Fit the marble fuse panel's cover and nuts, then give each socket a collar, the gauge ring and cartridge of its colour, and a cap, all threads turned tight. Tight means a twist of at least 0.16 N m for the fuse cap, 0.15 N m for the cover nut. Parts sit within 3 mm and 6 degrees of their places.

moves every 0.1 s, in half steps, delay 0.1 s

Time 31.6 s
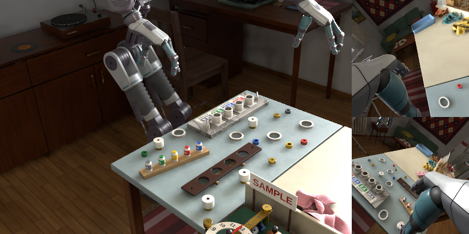C530 R479651597500600501585500447119t521486652i530630654m506630655e382519647 L621648614501600499415501553119t521513652i530370654m506370654e610601745

hold
R500502500 L500504500
Re479516487 Le498496501
R500502500e463526477 L500504500e496490501
R498502499e455532468 Le491484502
Re454534464 L498506499e489484501
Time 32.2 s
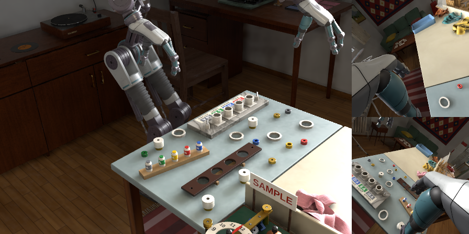C530 R479651597500600500585500447119t521486652i530630654m506630655e378522644 L621648615501600499415501553119t521513652i530370654m506370654e610599745

Re455536462 Le487478502
Re458536458 L500506500e483474501
Re462534460 Le480472503
Re468532461 Le477472501
Re472528467 Le477474501
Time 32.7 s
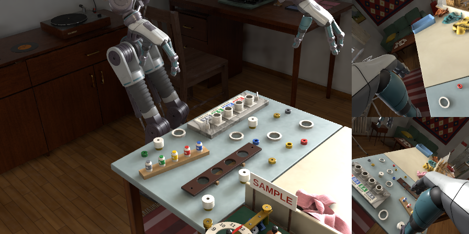C530 R479651597500600501585500447119t521486652i530630654m506630655e366530635 L621648614501600499415501553119t521513652i530370654m506370654e606593745

Re477524472 L500502500e475472501
R500500500e482522478 L499502502e477478501
Re484516483 L500498500e479480500
R500498500e489512488 L499498502e484486499
R500498500e493506496 L500496500e489490501
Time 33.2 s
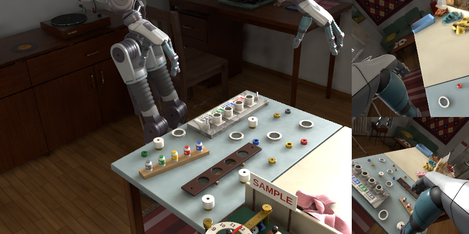C530 R479651597500600501585500447119t521486652i530630654m506630655e360536628 L621648614501600500415501553119t521513652i530370654m506370654e599586745

hold
L500500500
hold
R500496500
hold
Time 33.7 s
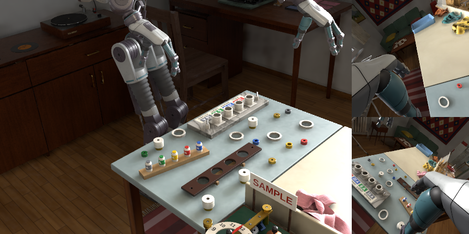C530 R479651597500600501585501447119t521486652i530630654m506630655e360537627 L621648614501600500415501553119t521513652i530370654m506370654e598585745

B501499499
B504495492
B510487481
B517479470
B522472462
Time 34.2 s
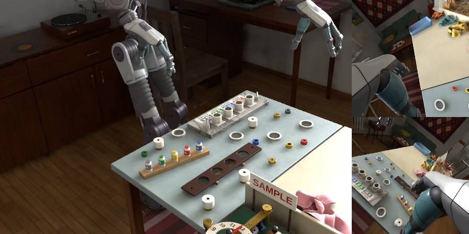C530 R474650593500600500583500444119t521486652i530630654m506630655e357537626 L616647606501600499417501556119t521513652i530370654m506370654e598585739

B524468457
B525467455
B525469456
B522472460
B517478468
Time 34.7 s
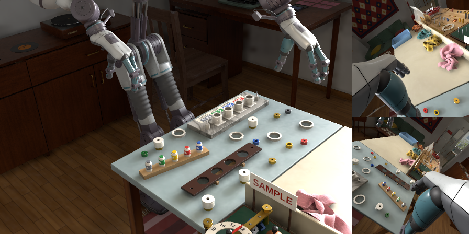C530 R448652570500600501573500432119t521486652i530630654m506630655e339537623 L590648559501600500427501568119t521513652i530370654m506370654e595585697

B511485478
B505493490
hold
hold
hold
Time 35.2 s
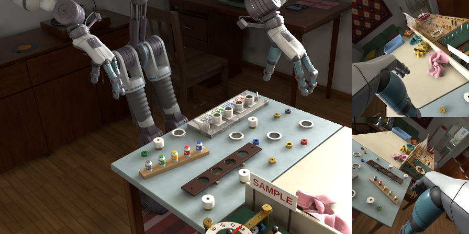C530 R438651564500600501569500428119t521486652i530630654m506630655e330537623 L580648546501600500431501572119t521513652i530370654m506370654e591585678

hold
hold
hold
hold
hold
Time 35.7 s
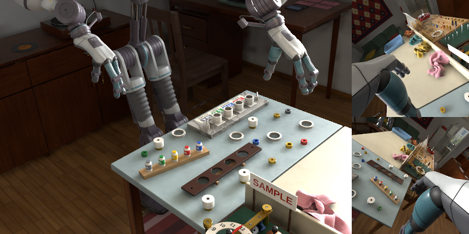C530 R438652564500600501569500428119t521486652i530630654m506630655e331537623 L580648546501600499431501572119t521513652i530370654m506370654e591585679

hold
E501500
E514502
E542506
E575511
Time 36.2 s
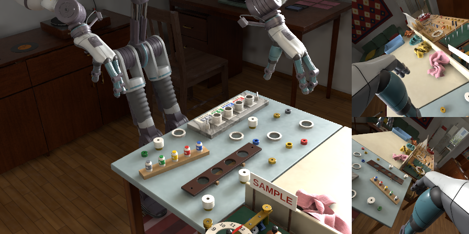C530 R439651564500600500569500428119t521486652i530630654m506630655e331537623 L580648546501600499431501572119t521513652i530370654m506370654e591585679

E602516
E613517
E604516
E576511
hold
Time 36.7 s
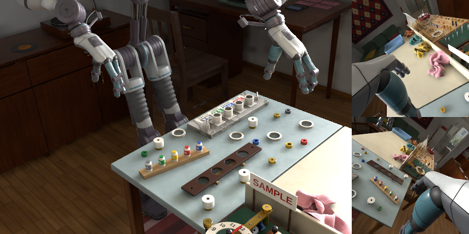C530 R439651565500600500569500428119t521486652i530630654m506630655e331537623 L580648546501600499431501572119t521513652i530370654m506370654e591585679

hold
hold
hold
hold
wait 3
L496502499500500503500
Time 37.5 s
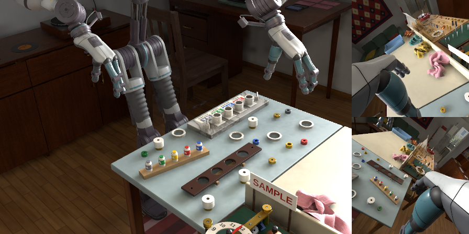C530 R438651564500600500569500428119t521486652i530630654m506630655e331537623 L580648546501600499431501572119t521513652i530370654m506370654e591585679

L490504500497498507500
L482508500494496513500e505506507
L474508500494496521500e508504509
L466508498491496526500e510508510
L460512498490494531500e510514513
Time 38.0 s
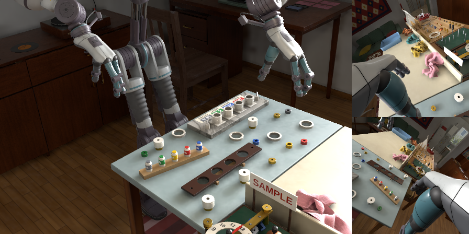C530 R438651564500600500569500428119t521486652i530630654m506630655e330537623 L575649546489599495429495571119t521513652i530370654m506370654e592586680

L453508498490490538500e512516517
L447502498488488544500e513518519
L442502499487486551500e515522523
L440490498486482555500e518522525
L439480499488480562500e519524528
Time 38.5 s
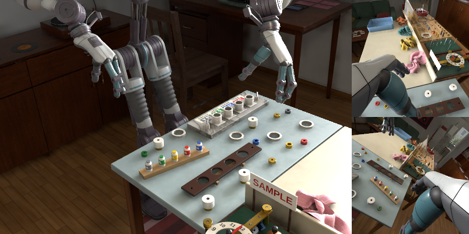C530 R439651564500600500569500428119t521486652i530630654m506630655e331537623 L559650545453586482428474564119t521514652i530370654m506370654e595590684

L439474502490478566500e519528531
L446460500489474571500e519528534
L452450502491472578500e519530536
L462442503494468583500e520532539
L476430501496466587500e518532541
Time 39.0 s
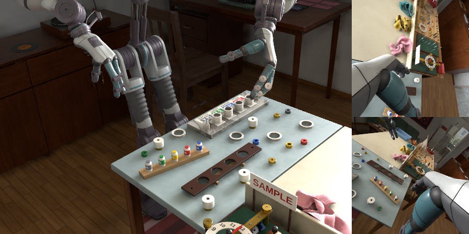C530 R438651564500600501569500428119t521486652i530630654m506630655e331537623 L543638544418539459444437553119t521514652i530370654m506370654e600597692

L492424504497464590500e519534544
L509420505500464595500e519534546
L528422507503464598500e519536546
L548426511506462600500e517536549
L565436515509462603500e515536551
